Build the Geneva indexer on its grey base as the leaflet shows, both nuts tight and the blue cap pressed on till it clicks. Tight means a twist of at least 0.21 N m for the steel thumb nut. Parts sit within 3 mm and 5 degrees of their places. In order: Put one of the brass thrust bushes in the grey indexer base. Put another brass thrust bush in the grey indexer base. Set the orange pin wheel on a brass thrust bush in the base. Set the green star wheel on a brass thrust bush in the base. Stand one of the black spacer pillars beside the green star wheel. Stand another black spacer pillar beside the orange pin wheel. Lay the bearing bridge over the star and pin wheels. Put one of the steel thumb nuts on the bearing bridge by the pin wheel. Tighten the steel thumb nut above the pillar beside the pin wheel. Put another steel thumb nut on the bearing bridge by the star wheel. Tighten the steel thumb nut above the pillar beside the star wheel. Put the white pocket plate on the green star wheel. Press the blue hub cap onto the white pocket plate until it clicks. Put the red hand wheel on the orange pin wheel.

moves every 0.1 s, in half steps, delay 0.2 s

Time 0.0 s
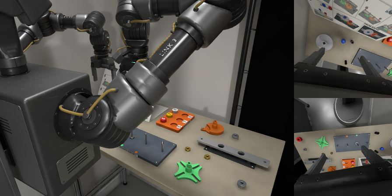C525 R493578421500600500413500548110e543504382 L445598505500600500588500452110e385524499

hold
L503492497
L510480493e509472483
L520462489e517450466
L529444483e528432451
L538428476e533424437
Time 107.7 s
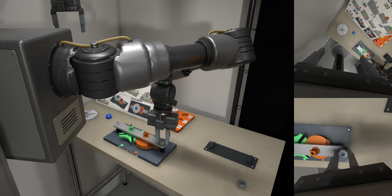C525 R514634427500600500590500456027e562537402 L416534494500600500599500484110e371470446

R497500499500612500500
R498500501500614500500
R498500501500590500500
R500500500500552500500
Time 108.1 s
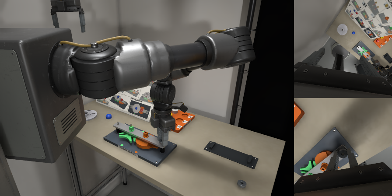C525 R514635427500600500536500407028e561536403 L416535494500600500599500484110e371470447

hold
hold
hold
R500500500500528500500
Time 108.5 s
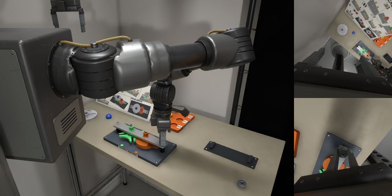C525 R514635427500600500505500400027e562537403 L416535494500600500599500484110e371470447

R500500500500550500500e499498503
R500500500500544500500
R500500500500520500500
hold
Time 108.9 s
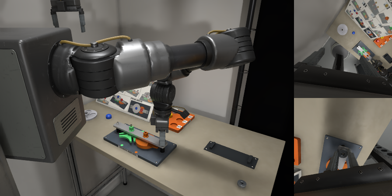C525 R514635427500600500485500401028e562537403 L416535494500600500599500484110e371470447

hold
R498500501500512500500
R498500501500522500500
R500500500500520500500
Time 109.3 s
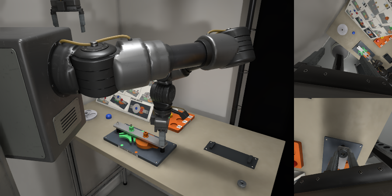C525 R514635427500600500481500402027e562536403 L416535494500600500599500484110e371469447

R500500500
hold
hold
R500500500500512500500
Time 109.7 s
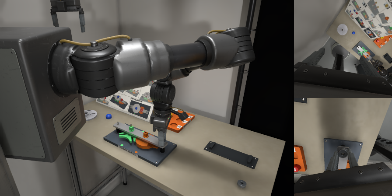C525 R514635427500600500471500404027e562537403 L416535494500600500599500484110e371469447

R500500500500522500500
R500500500500518500500
R500500500500508500500
hold
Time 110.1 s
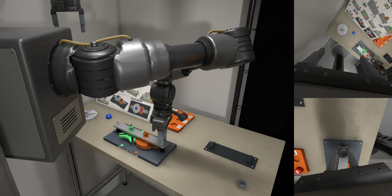C525 R514635427500600500462500407027e562537403 L416535494500600500599500484110e371469447

hold
R500500500500512500500
R500500500500522500500
R500500500500518500500
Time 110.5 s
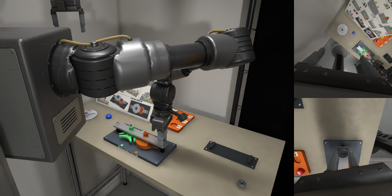C525 R514635427500600500460500408027e562537403 L416535494500600500599500484110e371469447

hold
hold
R498500501500506500500
R498500501500510500500
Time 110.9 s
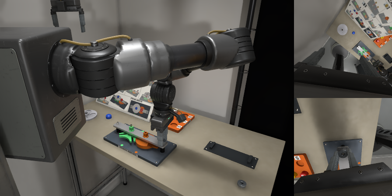C525 R514635427500600500452500412027e562537403 L416535494500600500599500484110e371469447

hold
R500500500
hold
hold
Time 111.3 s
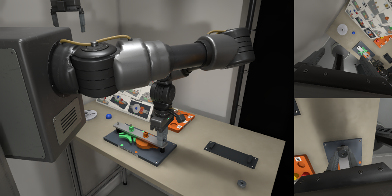C525 R514635427500600500449500414027e561537403 L416535494500600500599500484110e371469447

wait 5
R500494500e500490500 Le500502500
R500488500
R500486500
hold
hold
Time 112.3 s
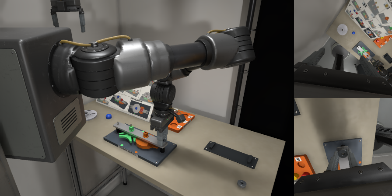C525 R514635427500600500449500414027e561536403 L416535494500600500599500484110e371470447

hold
hold
R500492500502502499517
hold
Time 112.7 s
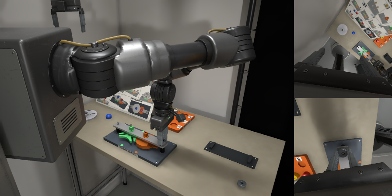C525 R514634427500600500449500414027e562536403 L416535494500600500599500484110e371470447

hold
hold
hold
hold
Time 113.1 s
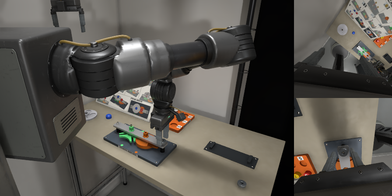C525 R514633427500600501448501415044e562535402 L416535494500600500599500484110e371470447

R505496496498496501500
R513484490498488501500
R527478481500478500500
R541482470500468500500
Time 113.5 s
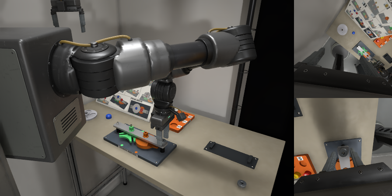C525 R515632426500600500450500414044e562535402 L416535494500600500599500484110e371470447

R550492464500460500500
R556498464500458500500
R556502464500456500500
R556504464500458500500
